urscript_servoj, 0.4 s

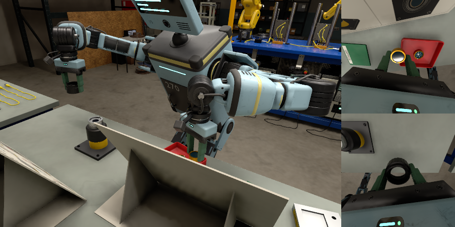R joints 138 39 -93 92 -75 98 -154, 536 -209 186, 0 0 -100, 47 -88 0, 58. L joints 147 74 -110 123 100 -92 40, 407 359 105, -1 1 -100, -14 -99 -1, 39. Torso joints 375. Base. Camera 861 711 526, -62 -64 -45, -73 69 3
servoj([2.4145, 0.6767, -1.6295, 1.6055, -1.3044, 1.7094, -2.6939]) # right
rq_move(121) # right
servoj([2.5622, 1.2905, -1.9231, 2.1435, 1.7382, -1.6071, 0.6901]) # left
rq_move(165) # left
set_torso([0.375])
set_base([0.000, 0.000, 0.0000])

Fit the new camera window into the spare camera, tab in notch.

servoj([2.4139, 0.6775, -1.6294, 1.6066, -1.3045, 1.7084, -2.6936]) # right
rq_move(143) # right
servoj([2.5253, 0.9942, -1.8531, 2.0557, 1.8263, -1.5501, 0.9742]) # left
rq_move(188) # left
set_base([0.000, 0.000, -0.0001])
